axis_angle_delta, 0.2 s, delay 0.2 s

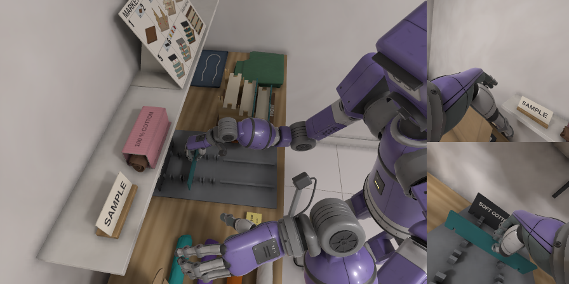R 601 -291 84, 18 -4 -98, 96 -21 18, 1, tips 15 37 124, 24 53 125, 7 53 125, -10 41 58. L 551 206 518, 70 -46 -55, -68 -66 -31, 96, tips 15 12 123, 21 -106 124, 4 -106 125, -13 -107 122. Base. Camera 525 405 1026, -1 -63 -77, -100 7 -5

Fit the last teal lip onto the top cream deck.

right position: -4.6 -3.3 5.2; rotation: 0.22 0.85 -0.47 0.6; gripper: 0.0; thumb: 0.2 1.5 -0.6; index: -0.2 -0.7 -0.3; middle: -0.2 -0.8 -0.4; ring: 0.0 0.1 -0.1
left position: 0.0 0.0 0.0
base: 0.0 0.0 0.0
